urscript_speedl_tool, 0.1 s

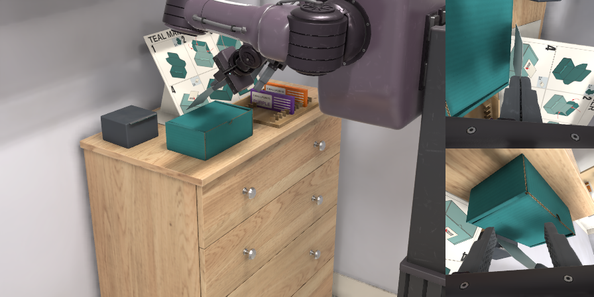R 76 545 1719, -58 79 -21, 34 0 -94, 55. L -28 525 1651, -48 60 64, -49 -79 37, 0. Base. Camera 1647, -1 40 92, 100 2 0

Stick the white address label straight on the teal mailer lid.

speedl(in_tool([-0.074, -0.027, 0.101, -0.17, 0.06, -0.29]), a=5) # right
rq_move(219) # right
speedl(in_tool([0.002, -0.080, 0.025, 0.00, 0.00, 0.00]), a=5) # left
rq_move(255) # left
set_base([0.000, 0.000, 0.00])
